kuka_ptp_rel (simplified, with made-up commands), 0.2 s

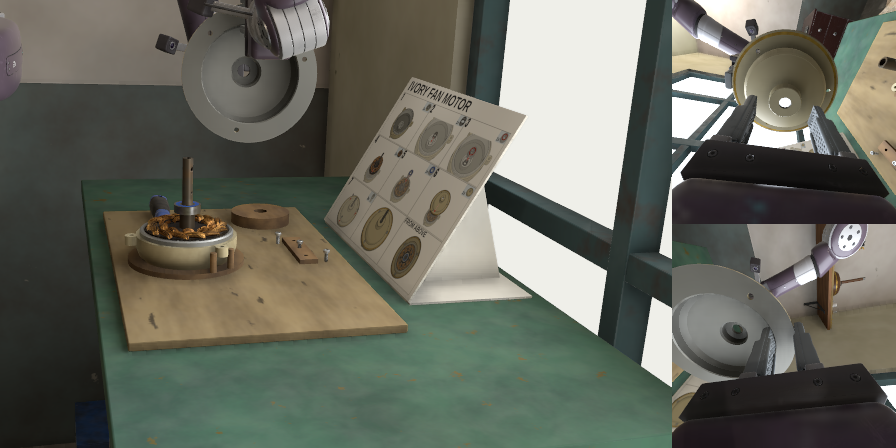R joints 10 44 15 102 -99 -92 108, 445 -31 1179, 0 100 -2, -2 2 100, 27. L joints 13 46 38 78 -102 -94 108, 444 56 1102, 1 -100 0, -1 0 -100, 70. Torso joints 836. Base. Camera 200 -1208 1238, 29 92 -27, 96 -29 6

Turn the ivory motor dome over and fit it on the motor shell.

R: GRIP(0.0)
L: PTP_REL {A1 -3.22, A2 -0.41, A3 0.49, A4 0.91, A5 3.33, A6 1.02, A7 -0.69}
